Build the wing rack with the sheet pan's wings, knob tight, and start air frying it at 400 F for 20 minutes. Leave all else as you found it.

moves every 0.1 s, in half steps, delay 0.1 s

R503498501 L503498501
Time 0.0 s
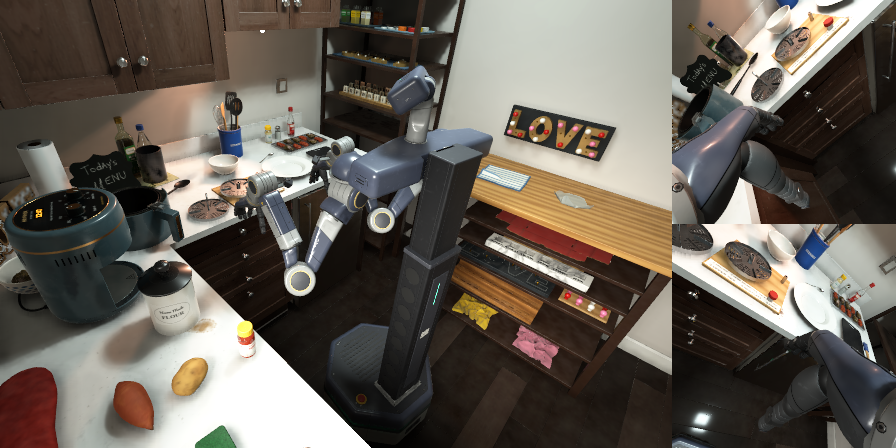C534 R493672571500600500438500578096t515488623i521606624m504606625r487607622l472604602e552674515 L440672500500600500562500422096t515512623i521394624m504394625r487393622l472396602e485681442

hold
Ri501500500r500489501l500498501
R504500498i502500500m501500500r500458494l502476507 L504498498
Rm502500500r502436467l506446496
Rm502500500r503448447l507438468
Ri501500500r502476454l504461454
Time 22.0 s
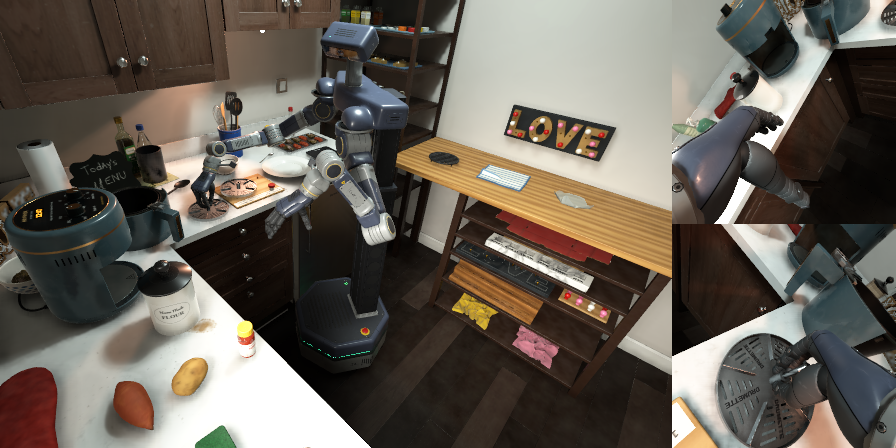C534 R376696563500600496463496407006t515534624i524555626m506556625r490543556l478542551e434648648 L475652464500600500597500526096t515512623i521394624m504394625r487393622l472396602e546661483

Rt500499500i500501500m500501500
Rt500498500i500503500m500502500
R502500504t500497500i500504500m500503500
Rt500496500i500504500m500504500
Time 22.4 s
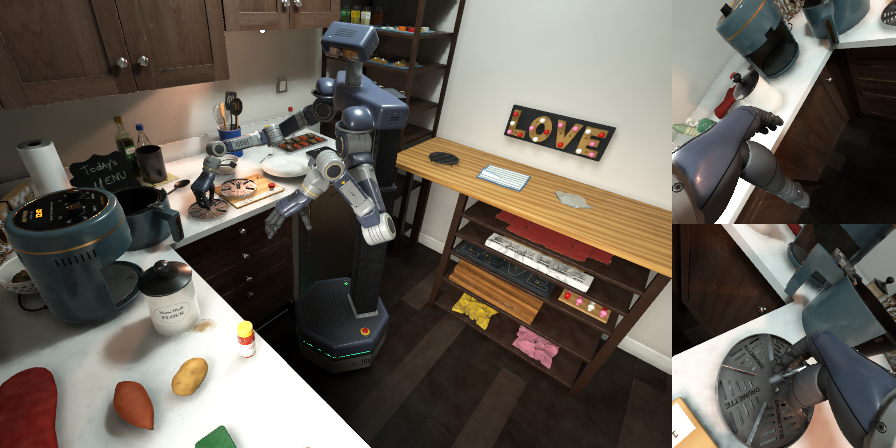C534 R376696563500600496463496407010t514532624i524557626m506558625r490543556l478542551e434648648 L475652464500600500597500526096t515512623i521394624m504394625r487393622l472396602e546661483

Rt500493500i499511500m500509500r500498504l500498504
R501498502t501496500i500509500l500499503
Rr500498507l501498506
Rl501500503
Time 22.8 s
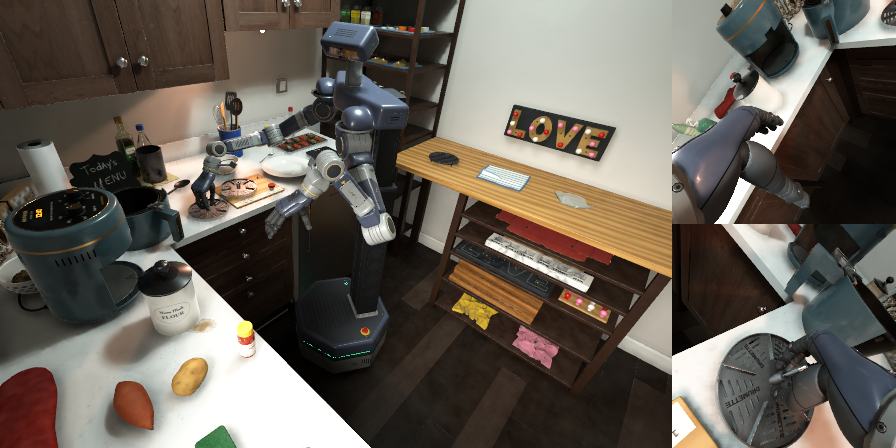C534 R376697563500600496463496407025t515526624i524567626m506566625r490542559l478540554e434648648 L475652464500600500597500526096t515512623i521394624m504394625r487393622l472396602e546661483

Rl500500503
Rr500500502l500500502
R501496502r500500502
R501480502
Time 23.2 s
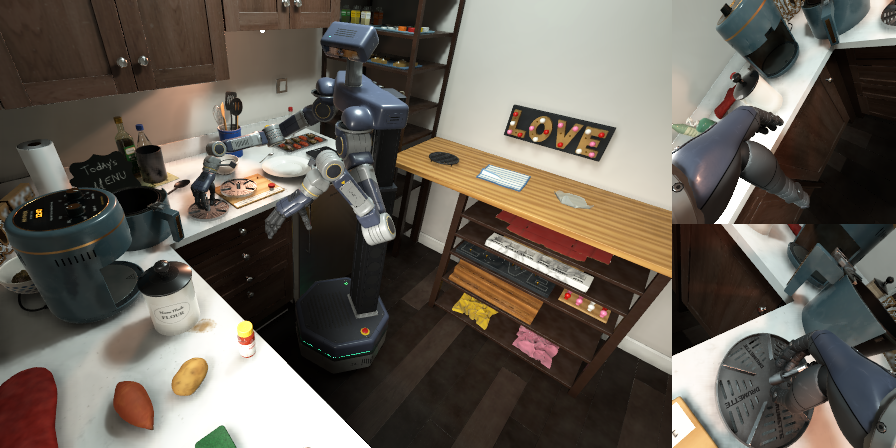C534 R376696563500600496463496407026t515526624i524568626m506567625r490541564l478540558e434648648 L475652464500600500597500526096t515512623i521394624m504394625r487393622l472396602e546661483

R503458501r500500502l500500501
R502428504r500499501
R501406506500502500500r500499501
R500396518499508498500e481454519
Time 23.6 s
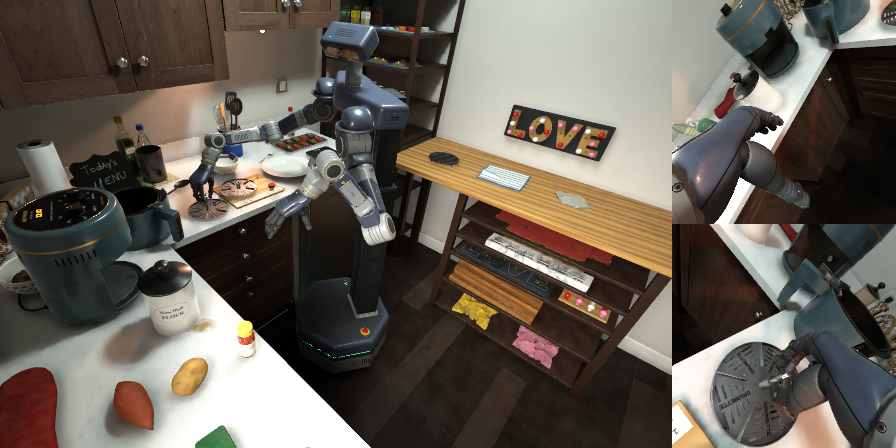C534 R376682563500600496462496407026t515526624i524568626m506567625r490540566l478540559e432643650 L475652464500600500597500526096t515512623i521394624m504394625r487393622l472396602e546661483

R499402532499518498500l501499501e487456532
R496440561500534500500
R493480585500546500500
R493496597500552500500
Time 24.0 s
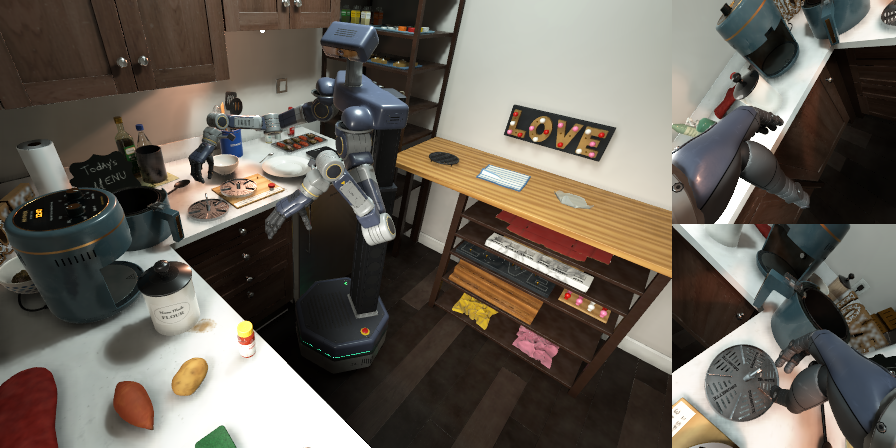C534 R375668575499600496441496419026t515526624i524568626m506567625r490540566l479539560e433639660 L475652464500600500597500526096t515512623i521394624m504394625r487393622l472396602e546661483

R493500599502554499500e536512555
R493500599502554499500e536508551
R496500599500554500500e539512547
R501500604500554500500
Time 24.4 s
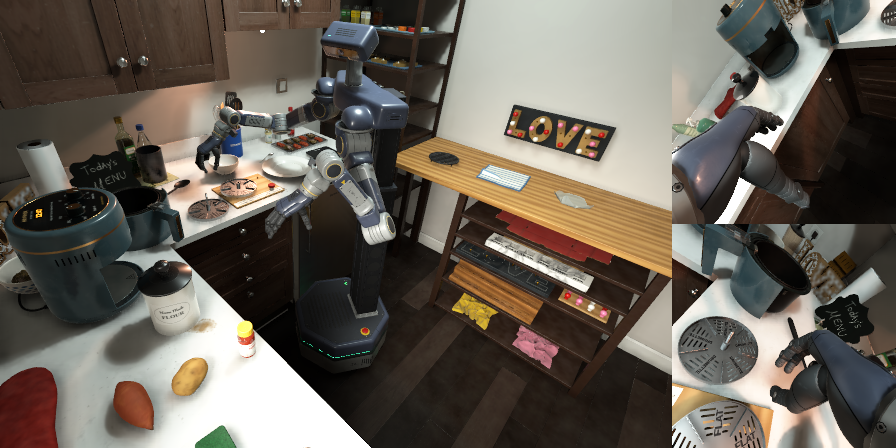C534 R373668597497600496413496450026t515526624i524568626m506567625r490540566l479539560e442642672 L475652465500600500597500526096t515512623i521394624m504394625r487393622l472396602e546661483

R504500606502552499500
R509500606501552497500
R511500605501554497500e539510531
R515500605502554499500e538508529
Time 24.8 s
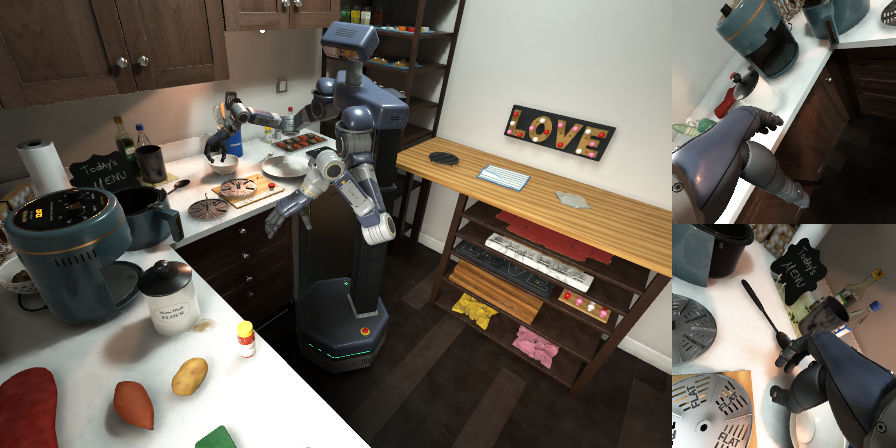C534 R375668621497600497401497489026t515526624i524568626m506567625r490540566l479539560e452646680 L475652465500600500597500526096t515512623i521394624m504394625r487393622l472396602e546661483

R521500604502552499500e541510526
R526500604502552499500e541512521
R530500604502554499500e539510518
R534498602502554499500e538510516
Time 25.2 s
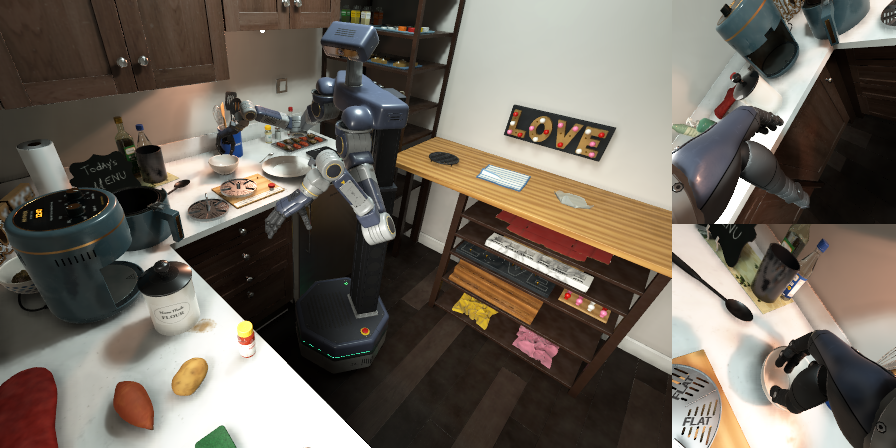C534 R380668644497600499405497530026t515526624i524568626m506567625r490540566l479539560e462649685 L475652465500600500597500526096t515512623i521394624m504394625r487393622l472396602e546661483

R537500600502552499500e537510514
R541500598501552497500e536512513
R545498598499554498500e533508512
R549500596502554499500e535506511
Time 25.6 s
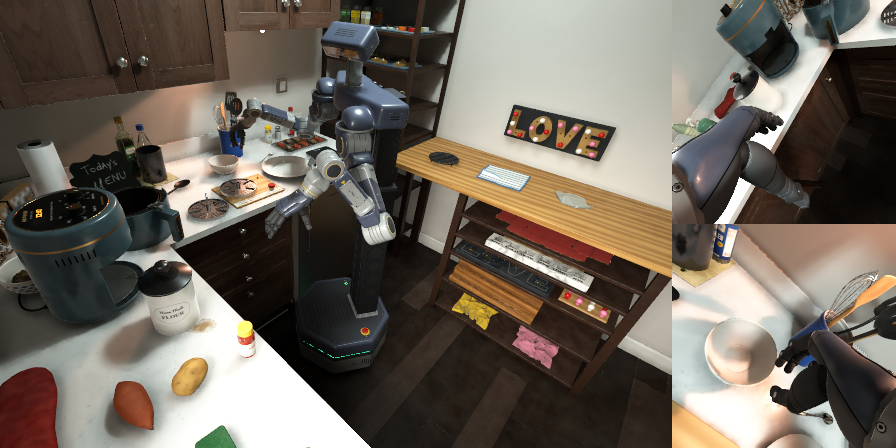C534 R389668667497600500425498566026t515526624i524568626m506567625r490540566l479539560e471651687 L475652465500600500597500526096t515512623i521394624m504394625r487393622l472396602e546661483

R551500593502552499500e533506507
R553500592501552497500e531506506
R556500593501554497500e529506507
R559500591500554500500e529504507
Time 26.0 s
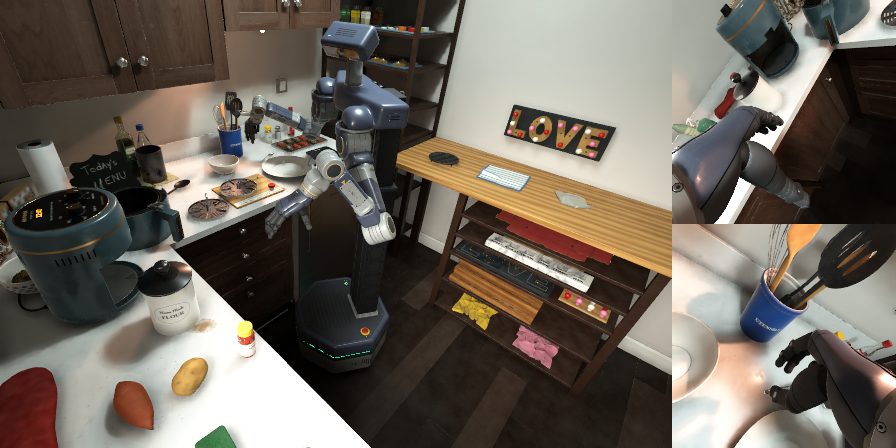C534 R401668687498600502458498591026t515526624i524568626m506567625r490540566l479539560e479653689 L475652465500600500597500526096t515512623i521394624m504394625r487393622l472396602e546661483

R561498590500554500500e528502506
R563498589501552497500e525500505
R565500588501552497500e525500505
R566500585500554500500e531476524
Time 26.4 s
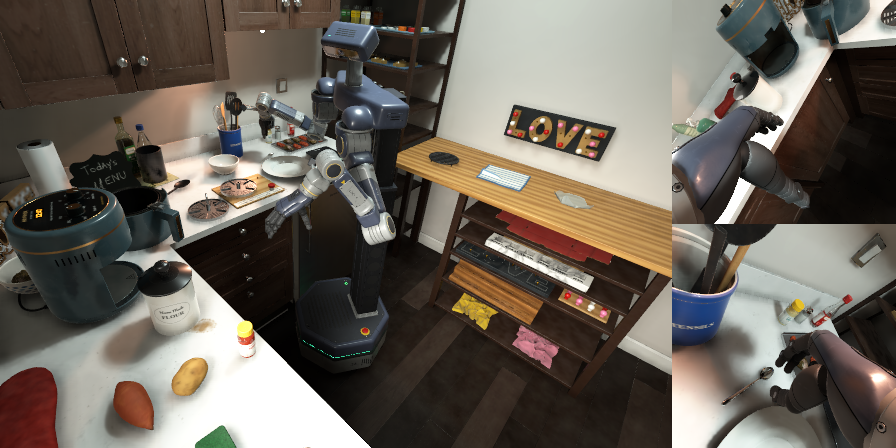C534 R415668707500600502498498600026t515526624i524568626m506567625r490540566l479539560e485653690 L475652465500600500597500526096t515512623i521394624m504394625r487393622l472396602e546661483

R566500585500554500500e542442545
R569498588502554499500e543430547
R568500586502552499500e538438537
R565504579499552498500e525450525
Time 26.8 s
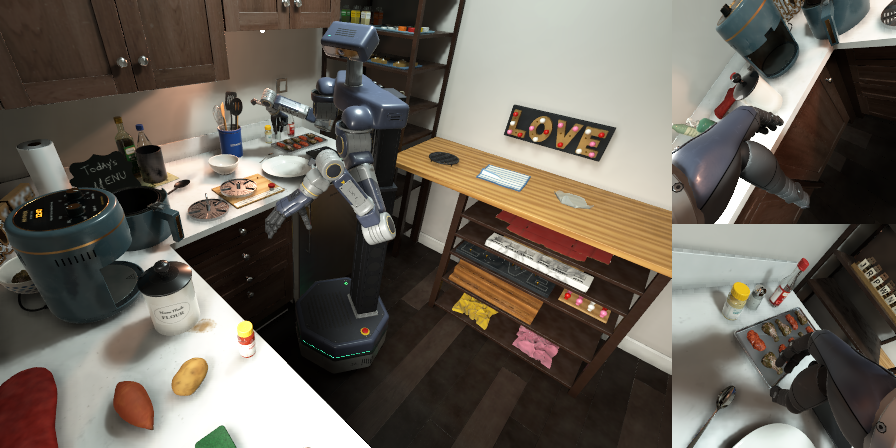C534 R430669726501600502539498592026t515526624i524568626m506567625r490540566l479539560e494640699 L475652465500600500597500526096t515512623i521394624m504394625r487393622l472396602e546661483

R557512569499550498500e517464516
R542538550500534500500e515494503
R529562532500516500500e516520492
R515560515e510526488
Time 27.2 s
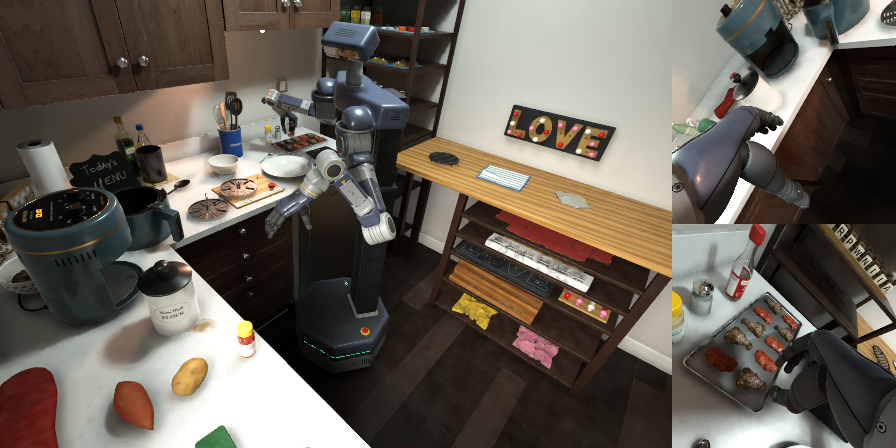C534 R440677738502600501562499578026t515526624i524568626m506567625r490540566l479539560e498638700 L475652465500600500597500526096t515512623i521394624m504394625r487393622l472396602e546661482

R505542504e504518491
R502522499
hold
L502500499
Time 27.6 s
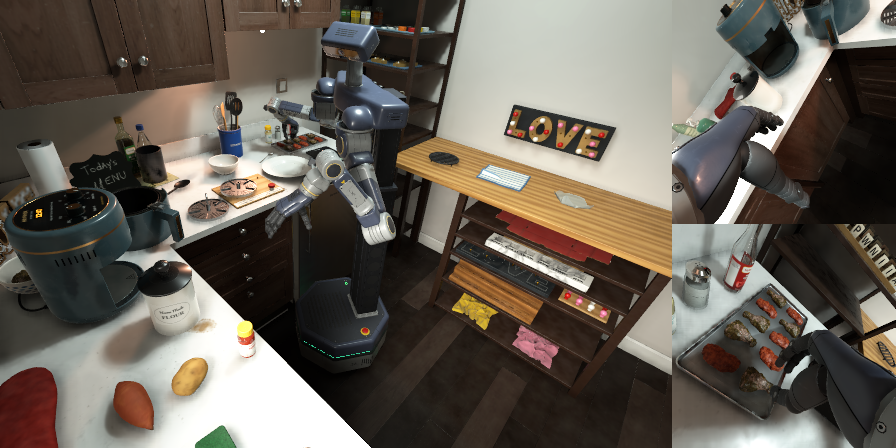C534 R441683739502600501562498578026t515526624i524568626m506567625r490540566l479539560e499641699 L475652465500600500597500526096t515512623i521394624m504394625r487393622l472396602e546661483

hold
R500500500t500496500i500504499m500504500
R496510505501502502500t500487500i500512499m500513500
R489522508t500487500i500512500m500513500
R483538511500502500500
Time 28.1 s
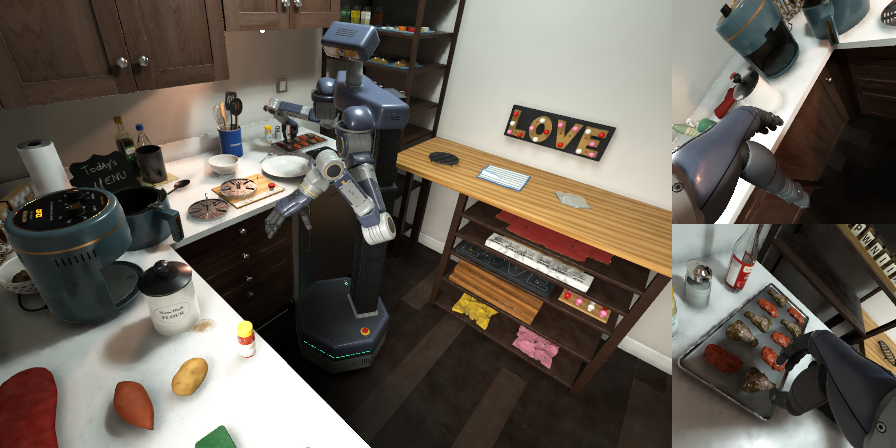C534 R439686740501600501563498578046t515517624i524577625m506577625r490540566l479539560e497642698 L475652465500600500597500526096t515512623i521394624m504394625r487393622l472396602e546661483

R480552513500502500500
R489554508
R497546504
R502532499e498506496
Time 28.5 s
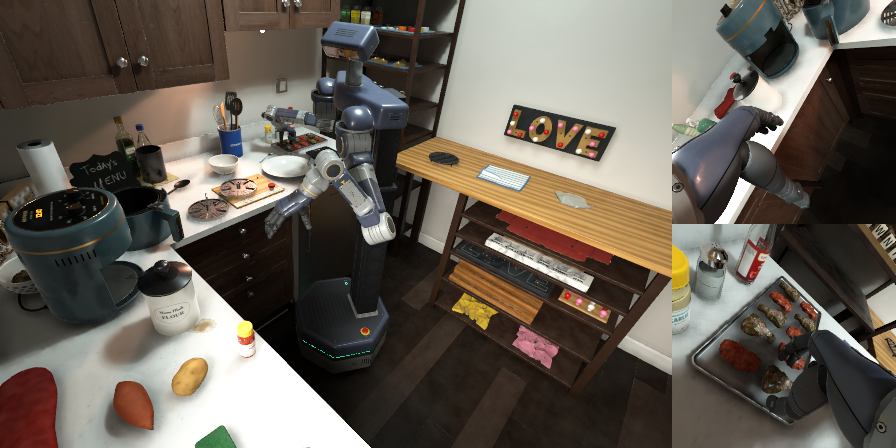C534 R436697742501600501564498577052t515513624i524580626m506581625r490540566l479539560e493645696 L475652465500600500597500526096t515512623i521394624m504394625r487393622l472396602e546661483

R502520499
R502510499
Rt500497501
Rt500496500
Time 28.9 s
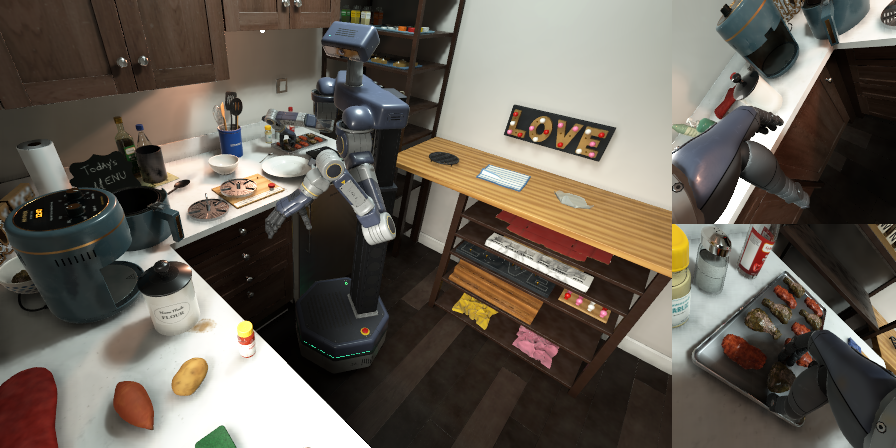C534 R436700742501600502564498577050t515516624i524580626m506580625r490540566l479539560e493646696 L475652465500600500597500526096t515512623i521394624m504394625r487393622l472396602e546661483

Rm501501500
Rt500495500
Rt500494501
hold
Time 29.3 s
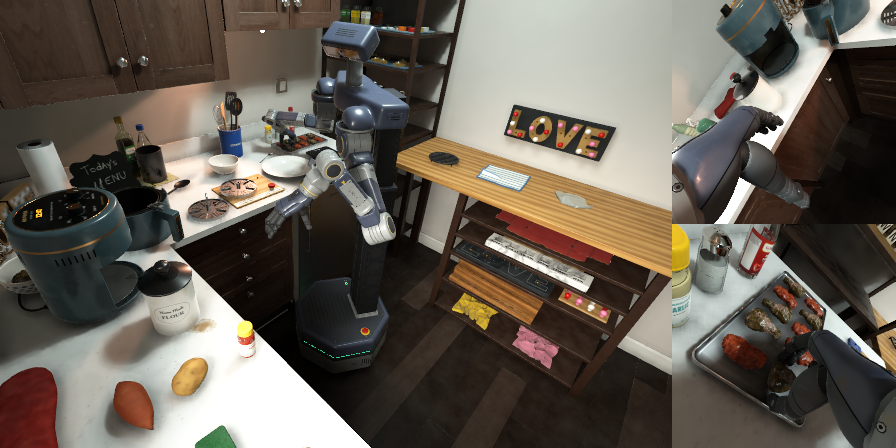C534 R436700742501600502564498577050t515515624i524580626m507581625r490540566l479539560e493646696 L475652465500600500597500526096t515512623i521394624m504394625r487393622l472396602e546661483

Rt500493501
Rt499493500
hold
Rm500500501
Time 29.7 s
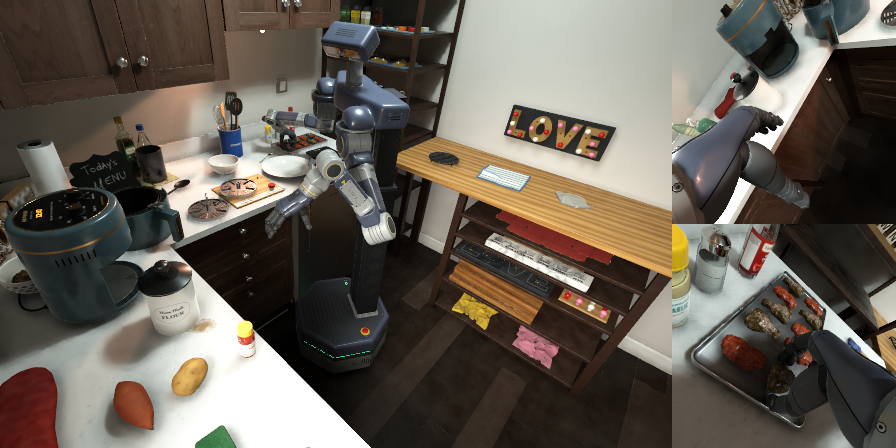C534 R437700742501600502564498577051t515514625i524580626m507581625r490540566l479539560e493646696 L475652465500600500597500526096t515512623i521394624m504394625r487393622l472396602e546661483

Rt499493499
Rm499500501
Rt500493499m499501500
hold
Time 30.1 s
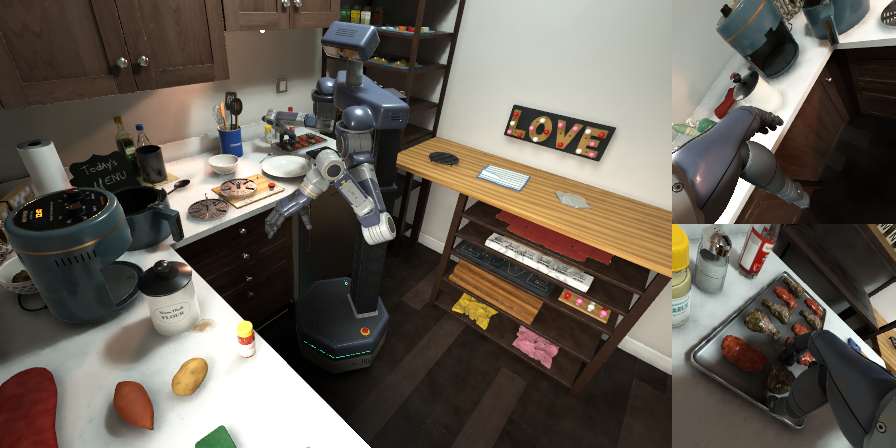C534 R436700742501600502564498577053t515512624i524580626m506581626r490540566l479539560e493646696 L475652465500600500597500526096t515512623i521394624m504394625r487393622l472396602e546661483

R501500497t500494500
Rt500495500
hold
hold
Rt500502501i499495500m500496500
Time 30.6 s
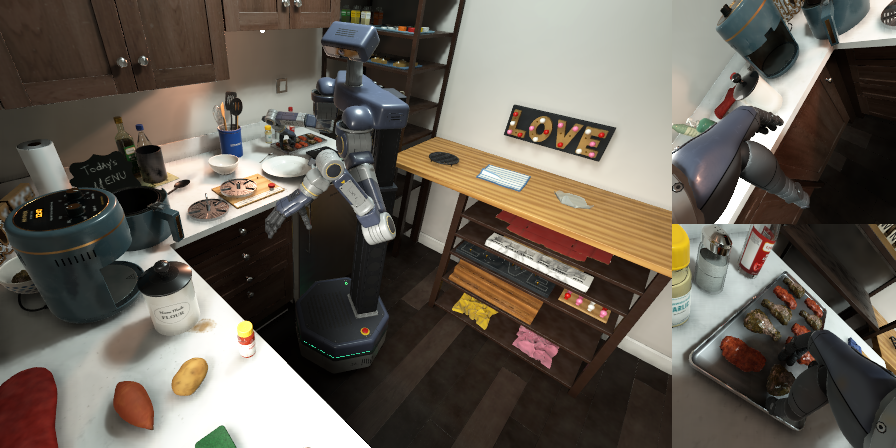C534 R436700742501600501564498577055t515511624i524580626m506581626r490540566l479539560e493646696 L475652465500600500597500526096t515512623i521394624m504394625r487393622l472396602e546661483

Rt500505501m500495500
Ri500495500m500495500
Rt500505500i500494500m500494500
Rt500505500i500494500m500494500
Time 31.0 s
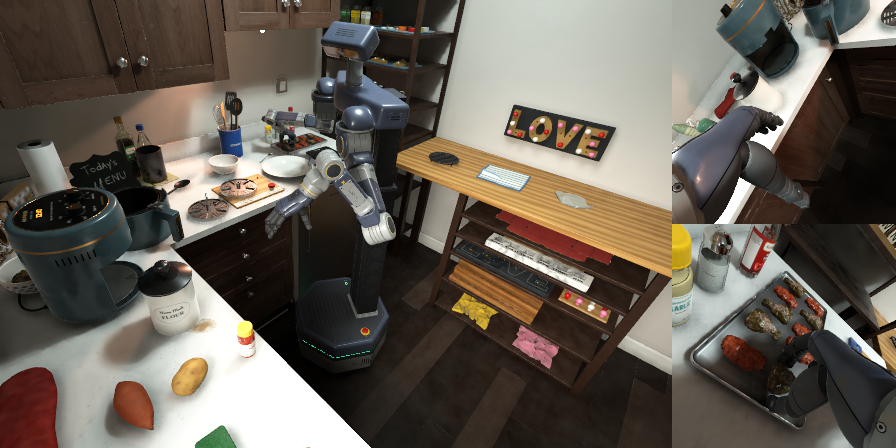C534 R436700741501600501563498577046t515514625i524575626m506576626r490540566l479539560e493646696 L475652465500600500597500526096t515512623i521394624m504394625r487393622l472396602e546661483

Ri500494500m500494500
Rt500501500i500499500m501494500
Ri500498499m501499499
Rt500507499i500496499m500498499r500500499l500500499
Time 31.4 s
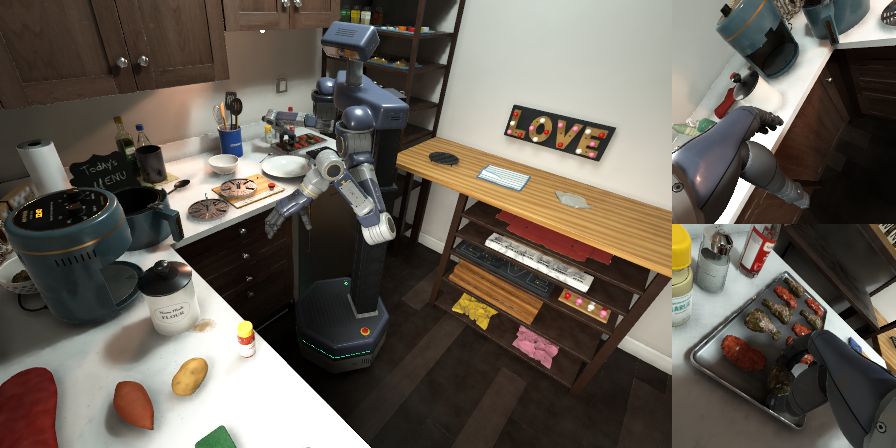C534 R436700741501600501563498577041t515515625i524571626m506570626r490540566l479539560e493646696 L475652465500600500597500526096t515512623i521394624m504394625r487393622l472396602e546661483

Rt501512498i499494499m500497498r500500497l500500497
Rl501500497
Rt501511498i499494499m500495499r500500497
Rr500500497l501501497
